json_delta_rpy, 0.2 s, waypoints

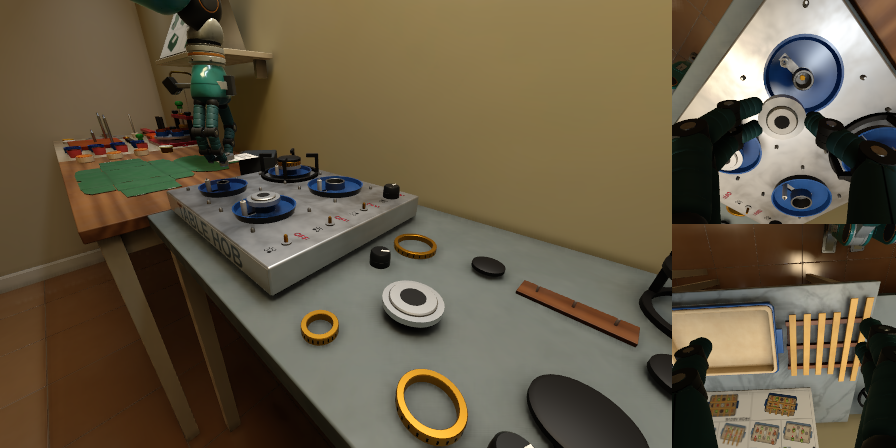R 238 -435 273, 0 0 -100, 0 100 0, 126, tips 0 -75 146, 12 74 147, -12 74 147. L 391 602 139, -3 -2 -100, 75 66 -3, 36, tips 0 26 145, 12 -26 147, -12 -26 147. Base. Head 45 26. Camera 173 65 241, 63 64 -44, 71 -71 0

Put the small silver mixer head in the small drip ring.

{"right": {"position": {"x": -0.2, "y": 0.1, "z": 1.2}, "rotation": {"roll": 0.0, "pitch": -0.1, "yaw": 0.0}}, "left": {"position": {"x": 2.8, "y": 24.2, "z": -21.0}, "rotation": {"roll": 0.7, "pitch": 0.0, "yaw": 6.0}, "grip": 0.17, "thumb": {"thumb_x": 0.0, "thumb_y": -7.9, "thumb_z": -2.0}, "index": {"index_x": 0.0, "index_y": 6.5, "index_z": -1.3}, "middle": {"middle_x": 0.0, "middle_y": 6.4, "middle_z": -1.3}}, "base": {"forward": 0.1, "left": 0.1, "turn_left": 0.0}, "head": {"pan": -0.1, "tilt": 0.0}}
